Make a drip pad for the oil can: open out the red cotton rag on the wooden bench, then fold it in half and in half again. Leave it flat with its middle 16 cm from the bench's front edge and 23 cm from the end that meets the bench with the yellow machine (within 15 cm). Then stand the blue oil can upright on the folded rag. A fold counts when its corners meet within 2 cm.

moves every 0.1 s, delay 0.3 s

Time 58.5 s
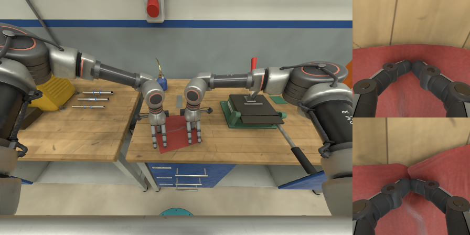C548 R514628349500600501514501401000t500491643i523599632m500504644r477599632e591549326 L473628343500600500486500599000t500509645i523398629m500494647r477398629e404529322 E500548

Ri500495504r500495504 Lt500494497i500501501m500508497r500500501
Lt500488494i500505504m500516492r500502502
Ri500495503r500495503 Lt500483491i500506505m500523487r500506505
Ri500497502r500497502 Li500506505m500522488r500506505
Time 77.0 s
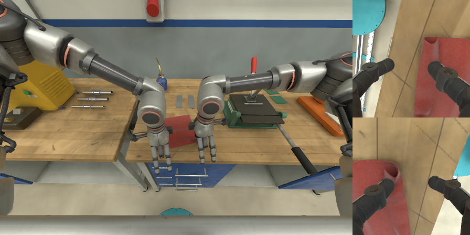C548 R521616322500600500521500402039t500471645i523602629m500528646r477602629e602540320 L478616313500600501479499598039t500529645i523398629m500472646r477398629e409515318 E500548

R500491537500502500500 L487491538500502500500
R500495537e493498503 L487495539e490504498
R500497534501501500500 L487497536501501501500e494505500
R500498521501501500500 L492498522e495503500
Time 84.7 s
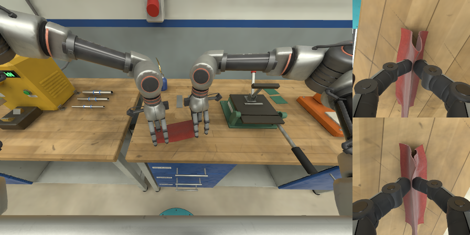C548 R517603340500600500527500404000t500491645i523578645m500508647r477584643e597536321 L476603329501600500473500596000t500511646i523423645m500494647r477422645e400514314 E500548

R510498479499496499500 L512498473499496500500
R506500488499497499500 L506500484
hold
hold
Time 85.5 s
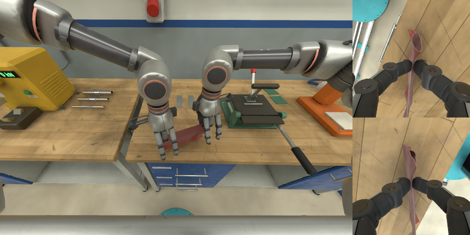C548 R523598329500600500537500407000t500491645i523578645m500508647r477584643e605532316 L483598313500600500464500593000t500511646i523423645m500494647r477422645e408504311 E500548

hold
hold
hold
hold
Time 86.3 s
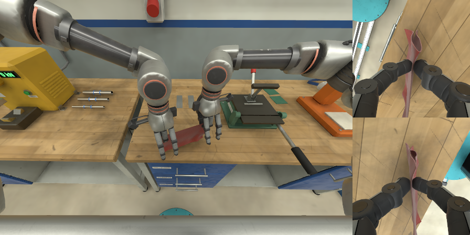C548 R523598329500600500537500407000t500491645i523578645m500508647r477584643e605532317 L483598313500600500464500593000t500511646i523423645m500494647r477422645e408504311 E500548

hold
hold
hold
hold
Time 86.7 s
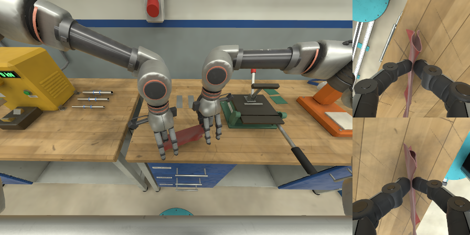C548 R523598329500600500537500407000t500491645i523578645m500508647r477584643e605532317 L483598313500600500464500593000t500511646i523423645m500494647r477422645e408504311 E500548

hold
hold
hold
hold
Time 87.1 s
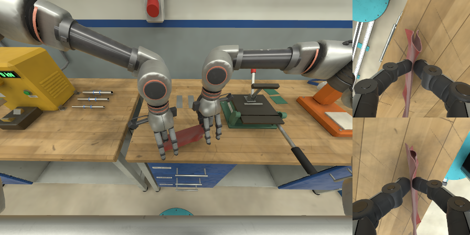C548 R523598329500600500537500407000t500491645i523578645m500508647r477584643e605532317 L483598313500600500464500593000t500511646i523423645m500494647r477422645e408504311 E500548

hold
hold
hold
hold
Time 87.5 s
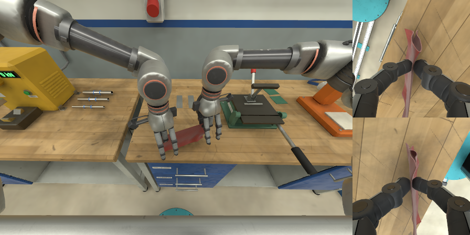C548 R523598329500600500537500407000t500491645i523578645m500508647r477584643e605532317 L483598313500600500464500593000t500511646i523423645m500494647r477422645e408504311 E500548

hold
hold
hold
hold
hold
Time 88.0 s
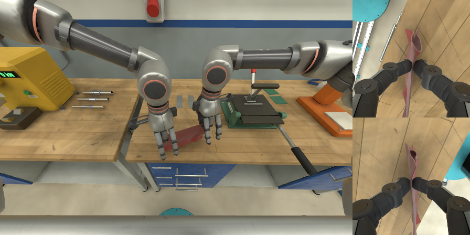C548 R523598329500600500537500407000t500491645i523578645m500508647r477584643e605532317 L483598313500600500464500593000t500511646i523423645m500494647r477422645e408504311 E500548

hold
R498512506 L498512505
R495522514 L495523513
R491525525 L490526524
R488523533 L487523533
R486521537499500500500 L485520537499499499500
R485519538498500499500 L484519538498499499500
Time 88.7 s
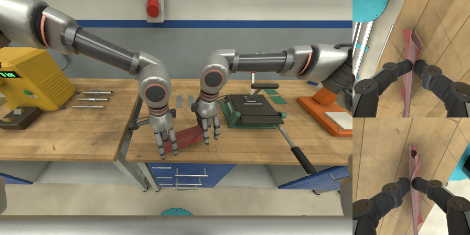C547 R522602332500600500537500407000t500491645i523578645m500508647r477584643e603534319 L482602316500600500464500593000t500511646i523423645m500494647r477422645e408507314 E500548

R486522538494501497500 L484523538494500498500
R487527536490501496500 L485527536490500496500
R487528534488500495500 L486528534487500494500
R489526531487500494500 L487526531486500494500
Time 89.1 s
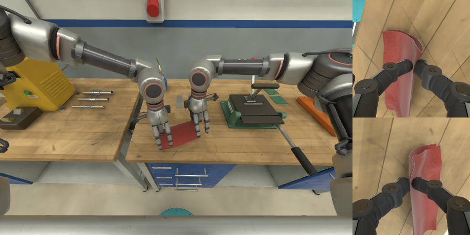C548 R516611347501600497537497407000t500491645i523578645m500508647r477584643e594541324 L476611331501600497463503593000t500511646i523423645m500494647r477422645e403516317 E500548

R491521525487500495500 L489522525487501495500
R493516519489500496500 L491517519489500495500
R496509511494500497500 L495510510493500497500
hold
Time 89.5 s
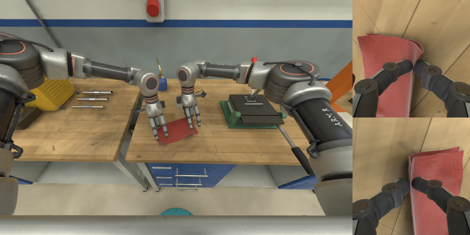C548 R511622360509597479536477409000t500491645i523578645m500508647r477584643e576551329 L471622344509597479464523590000t500511646i523423645m500494647r477422645e398534321 E500548

R501501500 L499501500
hold
hold
Rm500480490r500505497
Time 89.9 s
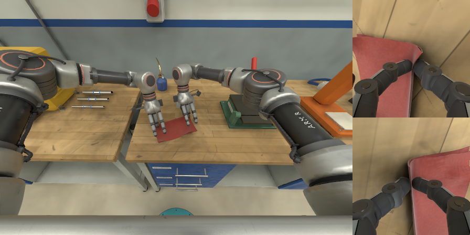C548 R509626365513594468535465413000t500491645i523578645m500508647r477584643e563556330 L469626349513594467466535587000t500511646i523423645m500494647r477422645e398542323 E500548

Rt500506496i500507497m500489494 Lt500493496i500493497m500511494r500493497
Rt500491499i500514492m500506498r500510493 Lt500507498i500484491m500492498r500486492
Rt500481500i500521487m500518500r500513490 Lt500517499i500480488m500480500r500479487
Rt500479501m500521501 Lt500519499i500483489m500477500
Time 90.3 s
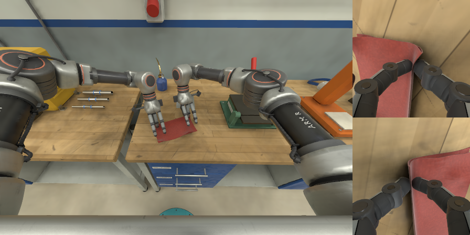C548 R509626366513594468535466413000t500491645i523578645m500508647r477584643e563556330 L469626349513594468466535587000t500511646i523423645m500494647r477422645e398542323 E500548

Rt500484501i500511492m500517502r500510493 Lt500515500i500488491m500482501r500489492
Rt500492500i500507494m500507500 Lt500508500m500492500r500493494
Rm500502500
Rt500496500i500503498r500506495 L500501501r500497498
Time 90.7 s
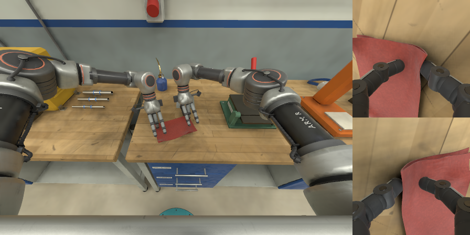C548 R509626366513594469535466412024t500478645i523596635m500521646r477592638e563556331 L469626349513594468466534587024t500522645i523404634m500480646r477404635e398542323 E500548

Lt500503501i500499499
Lt500504501
R499501503503500501500t500496501 L499502503504500501500
R498502505507500503500 L498502505507500503500
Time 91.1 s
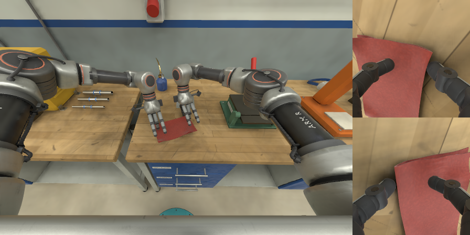C548 R509626366513594469535466412037t500472645i523602629m500528647r477599632e564556331 L469626350513594468466534587038t500528644i523398629m500472646r477397629e398542323 E500548

R498502506508500503500 L498502506508500503500t500505501
R498502506508500503500 L498502506508500503500
R498502506508500503500 L498502506508500503500t500504501
R498502506509500504500 L498502505509500503500
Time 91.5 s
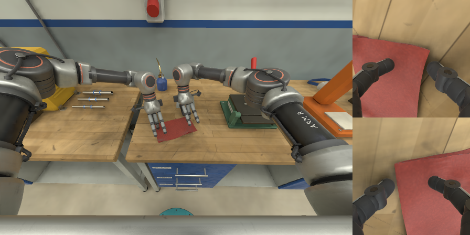C548 R509626367511596474535472411038t500471645i523603629m500528647r477603629e566556331 L468626351511596473465529589038t500528644i523398629m500472646r477397629e398540323 E500548

R498502506509500504500 L498502506509500504500e501495499
R498501505508500503500e509493499 L498502506508500504500e501499500
R498501505508500503500t500501500 L498502506508500503500e503495500
R498499505508501503500 L498500505508500503500t500500501e503490499
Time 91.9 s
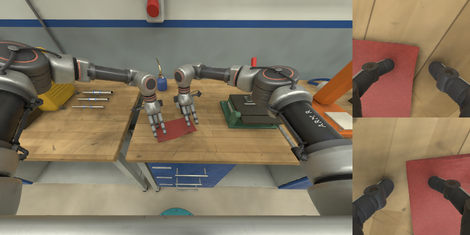C548 R508627370506599486536485408040t500470645i523603629m500528647r477603629e571554330 L467627353506599486464515592041t500531645i523398629m500472646r477397629e398536322 E500548

R500488500505503502500 L499488503505503502500t500498500
R502477494501506501500 L500477501502506500500
R503477487500511501500 L500476502500511499500
R502481483500515502500 L500481503500515499500
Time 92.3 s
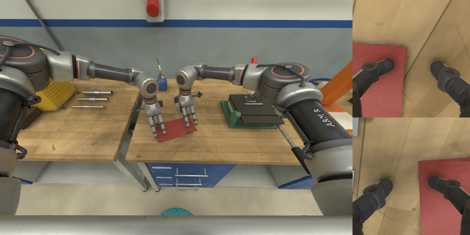C548 R507627372501600499536499407041t500469645i523603629m500528647r477603629e575551329 L466627356501600499463502593042t500532646i523398629m500472646r477397629e399534322 E500548

R503486481500517503500 L502486504500517498500
R502490479500518503500 L503490505499518497500
R502492477499518503500 L504492506499518497500
R502492476499517503500 L505493506500518497500
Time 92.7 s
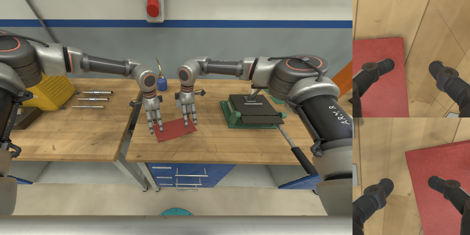C548 R508618367499600501521501402040t500470645i523603629m500528647r477603629e580545328 L466618357501600500479500598041t500530645i523398629m500472646r477397629e397530320 E500548

R501494476500517502500 L506494506500518497500
R501495476500518502500 L507495506500518498500
R501496479499518503500 L507497505500518498500
R501498481499518503500 L507498503500518497500
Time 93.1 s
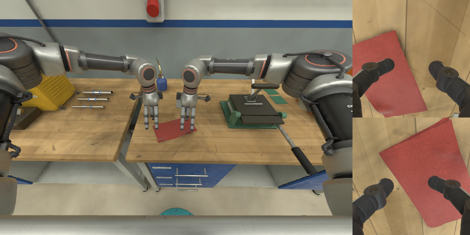C548 R508614357495600502494502400040t500470645i523603629m500528647r477603629e588542326 L468614359506600498506501600040t500530645i523398629m500472646r477397629e396532320 E500548

R500499484500518503500e507493496 L508499502500517497500
R499500487501518502500e504492497 L508500501499517498500
R497500488501518502500e501492498 L509500500499518498500
R495500488501518502500e499493499 L510500500499518498500
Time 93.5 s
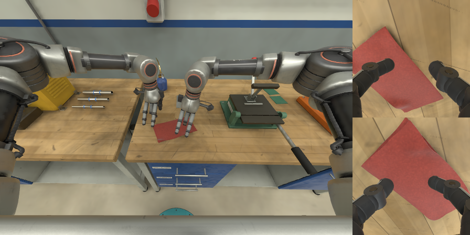C548 R509612348492600504467501406040t500470645i523603629m500528647r477603629e592539324 L471612361509600496534501594040t500530645i523398629m500472646r477397629e397534321 E500548

R494500489501518502500 L511500499498518498500
R492500490501518502500 L512500498498518498500
R491500491502518502500 L513500498498517498500e513504505
R490500492502517502500 L514500497498517499500e516502505
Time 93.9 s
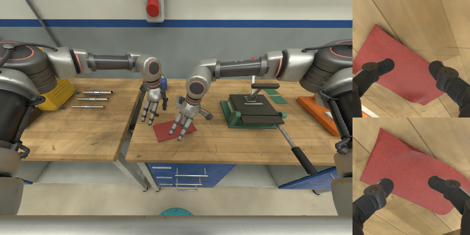C548 R508612342490599509442501419040t500470645i523603629m500528647r477603629e593535323 L475612362510599492558501581040t500530645i523398629m500472646r477397629e400537323 E500548

R488500493502517502500 L515500496499518498500e515504505
R487500494502518501500 L516501495499518498500e514504504
R487500495501518501500 L516501495498518498500
R488500496501517502500 L516500495498517498500
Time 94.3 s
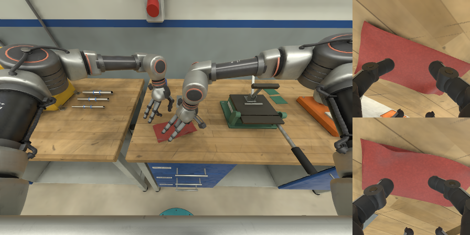C548 R504612338490598514422501437040t500470645i523603629m500528647r477603629e589533323 L481612361510598486578501563040t500530645i523398629m500472646r477397629e406539325 E500548

R492500498501510502500 L510499497499510499500
L503500499
R500500500500501500500
hold
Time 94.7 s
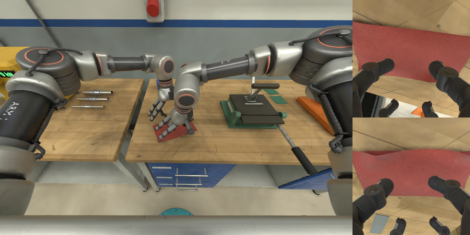C548 R498612336493598519408501461040t500470645i523603629m500528647r477603629e582530325 L488612358508598480592500539040t500530645i523398629m500472646r477397629e413541327 E500548

hold
R497515509500498500500 L502515496501499500500
R494529516500497500500 L503529492501498500500
R496531513500498500500 L502532494
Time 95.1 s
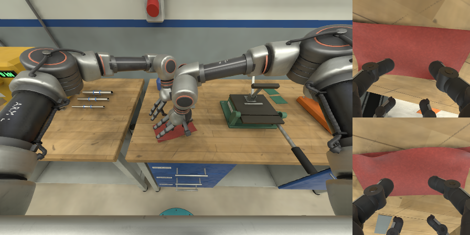C548 R497612336493598519407500464040t500470645i523603629m500528647r477603629e581530325 L489612358508598480593500536040t500530645i523398629m500472646r477397629e414542327 E500548

R498526506 L500527498500499500500
R500520501501499500500 L500520499
R500515499 L501514499
R500508499 L500508500
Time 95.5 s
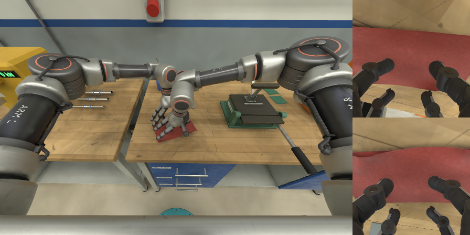C548 R496621340492598519408500461040t500470645i523603629m500528647r477603629e578537327 L490621356508598481592500538040t500530645i523398629m500472646r477397629e414546328 E500548

hold
Rt500501500
hold
Rm500501501 Lt500499499m500499501
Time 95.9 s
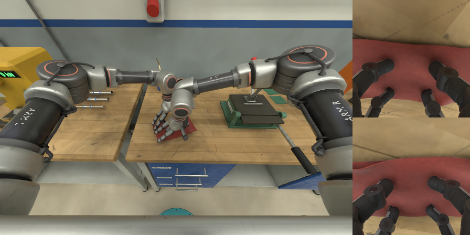C547 R496628341492598520408500461039t500470645i523603629m500527646r477603629e577540328 L490628356508598481592500539040t500530645i523398629m500472646r477397629e414550329 E500548

Rt500504500m500498501 Lt500496500m500502501
Rt500506500m500496501 Lt500494500m500504501
L500503501
Rt500506500m500495500 Lt500495500m500504501
Rt500506500m500495500 Lt500494500m500504500
Rt500506500m500495500 Lm500505500
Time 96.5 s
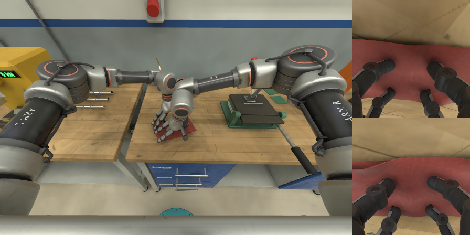C547 R496628341492598520408500461035t500473645i523603629m500526647r477603629e578540328 L490628356508598481592500539035t500527645i523398629m500474646r477397629e414550329 E500548

Rt500506500m500495500 Lt500494500
Rt500506500m500496500 Lt500494500m500504501
Rt500505500m500496501 Lm500504501
Rt500505500m500496501 Lt500495500m500504501
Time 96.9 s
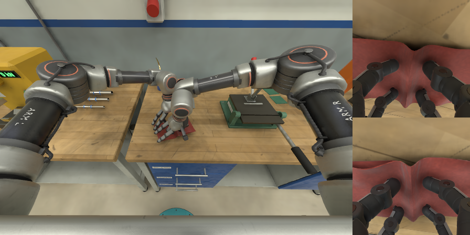C547 R496628341492598520408500461024t500479645i523603629m500520646r477603629e578540328 L490628356508598481592500539026t500522645i523398629m500479646r477397629e414550329 E500548

Rt500505500m500496500 Lt500495500m500505500
Rt500505500m500495500 Lt500495500m500505500
Rt500505500m500495500 Lt500495500m500504500
Rt500505500 Lt500495500m500504501
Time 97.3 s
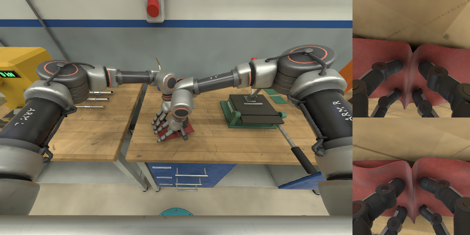C547 R496628341492598520408501461014t500484645i523603629m500516647r477603629e578540328 L490628356508598481592500539016t500517645i523398629m500484646r477397629e414550329 E500548

Rt500505500m500495500 Lt500495500m500504501
Rt500506500m500495500 Lt500495500m500505500
Rt500501500m500497500 Lt500494500m500505500
Rt500507497i500499501m500491496r500499501 Lt500494500m500506500
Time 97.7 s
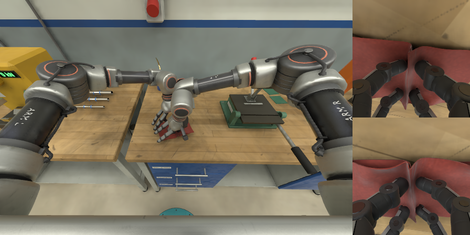C547 R496627341492598520408501461007t500488645i523603629m500513647r477603629e577540328 L490628356508598481592499539007t500513645i523398629m500488647r477397629e414550329 E500548

Rt500512495i500496503m500483493r500496504 Lt500493499m500501499
Rt500516493i500493506m500478490r500493506 Lt500494497i500500501m500507497
Rr500492506 Lt500489495i500503503m500515494r500503502
Ri500494505m500479490r500494505 Lt500485493i500506505m500522490r500506505
Ri500494505r500494505 Lt500484493i500506505m500523490r500506505
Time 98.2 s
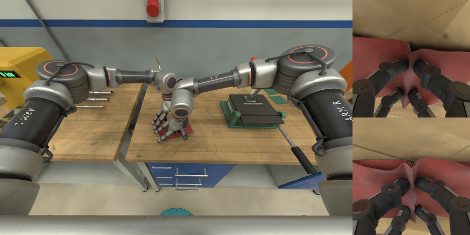C547 R496627341492598520408500461003t500490645i523600631m500512647r477601631e577540328 L490627356508598481592499539004t500510647i523398629m500489647r477397629e414550329 E500548

Ri500493505r500493504 Li500506505r500506505
Rr500494504 Li500506505m500522490r500506505
Rr500495503 Li500507505r500507505
Rr500493504 Li500507505r500507505
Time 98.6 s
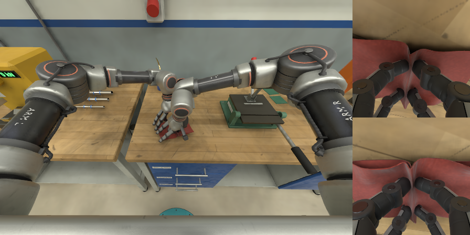C547 R496627341492598520408500461002t500491645i523594637m500511647r477593637e577540328 L490627356509598481592499539002t500510646i523403633m500491647r477403633e414550329 E500548

Rr500494503 Li500507504r500506504
Li500507504r500506504
Rr500496502 Li500506504
Rr500496502 Li500506503
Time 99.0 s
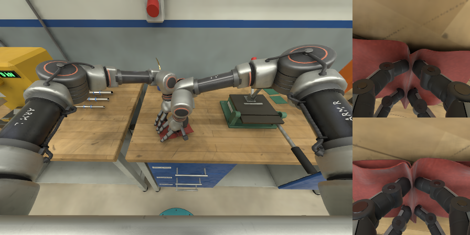C547 R496627341492598520408500461002t500491645i523586642m500511647r477585642e577540328 L490627356509598481592499539002t500510646i523410639m500491647r477410639e414550329 E500548

Rr500496502 Lr500501500
Li500502501
Li500504502
Rr500499500 Lr500503501
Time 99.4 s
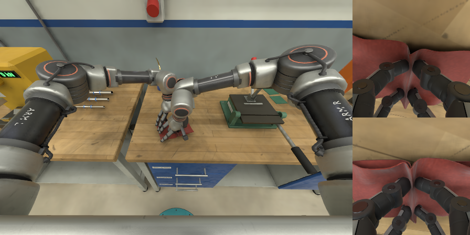C547 R496627341492598520408500461002t500491645i523586642m500511647r477580644e577540328 L490627356509598481592499539002t500510646i523416643m500491647r477415642e414550329 E500548

Lr500504502
Lr500505502
Lr500505502
hold
hold
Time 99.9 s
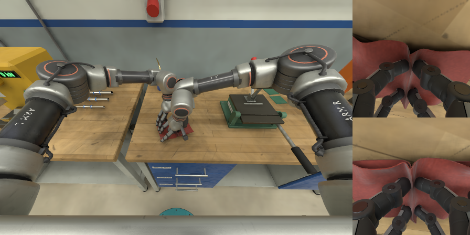C547 R496627341492598520408500461002t500491645i523586642m500511647r477578645e577540328 L490627356508598481592500539002t500510646i523418643m500491647r477418643e414550329 E500548

R500502500 L499503501
R500494500 L499494501
R501483500e503486497 L500484501
R502470501 L502471501t500486493i500502501m500519491
R505462500 L504462501t500490496i500502501m500513495
R510460501 L510459502t500492496i500501500m500511495
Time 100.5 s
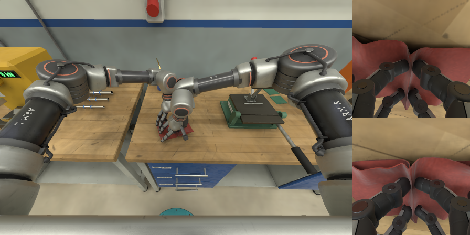C548 R496626341492598520408501461002t500491645i523586642m500511647r477578645e578540328 L490626356508598481592500539001t500510646i523419644m500491647r477422645e414549328 E500548

R516462503 L516462504t500491496m500512495r500499500
R523467505 L523466507t500489495m500514494e523482500
R529472507 L529472508t500488495m500516493r500500501
R536481509 L535481510t500487494m500518492r500501500
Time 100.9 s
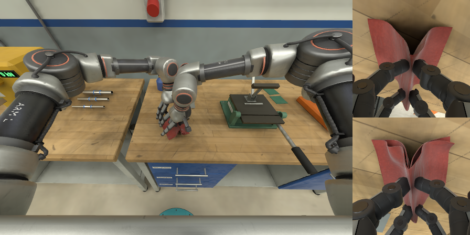C548 R498611341492598520408501461002t500491645i523586642m500511647r477578645e583531325 L492611356508598481592500539002t500510646i523422645m500491647r477422645e415542328 E500548

R539490510 L539490511t500486493i500501500m500520491
R537495511 L537496511t500487494m500518492
R531498510 L531498510t500486493m500520491
R518500506 L518499506t500487494m500518492
